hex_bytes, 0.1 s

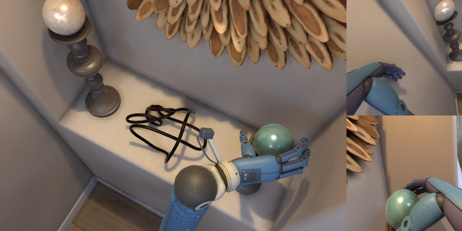R 219 702 276, 47 51 72, 88 -32 -35, 116, tips 15 -27 139, 23 110 142, 6 111 142, -11 111 137. L -556 530 214, 0 100 0, 28 0 -96, 116, tips 15 27 139, 23 -111 142, 6 -111 142, -11 -111 137. Camera 1045, -2 90 44, 100 2 0

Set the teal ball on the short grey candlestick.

7FA7FF7B4800800800000800800800800800800800800800800800800800800800800800800000800800800800800800800800800800800800
